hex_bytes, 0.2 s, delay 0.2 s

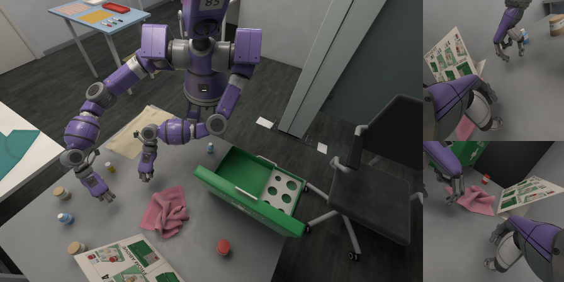R -456 840 344, 1 100 0, 69 -1 -72, 36, tips 15 21 124, 24 72 125, 6 73 125, -10 41 66. L -295 840 446, 0 100 0, 21 0 98, 36, tips 15 -21 125, 23 -73 125, 7 -73 125, -10 -40 66. Base. Camera 1648, 1 79 61, 100 -1 0

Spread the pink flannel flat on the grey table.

7FE8007FC8008008009F08008008008008008008008008008008008008008008008008008009FD80080080080080080080080080080080080081680184A
